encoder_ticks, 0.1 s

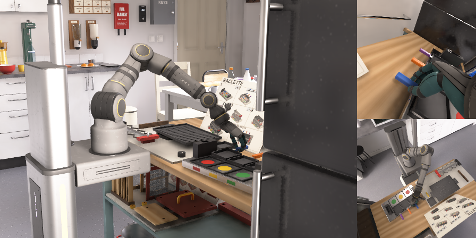R joints -35 49 -61 109 40 20 52, 518 -180 919, 32 11 -94, 9 -99 -8, 11, tips 13 28 104, 20 51 105, 6 51 105. Torso joints 577. Base. Camera -612 -1451 1409, 54 81 -22, 83 -56 0
1644,2607,1351,3292,2502,2274,2640,11,13,28,104,20,51,105,6,51,105,577,0,0,2048

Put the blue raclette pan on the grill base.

1646,2606,1362,3299,2490,2247,2609,0,15,47,96,18,41,101,5,41,100,577,0,0,2048
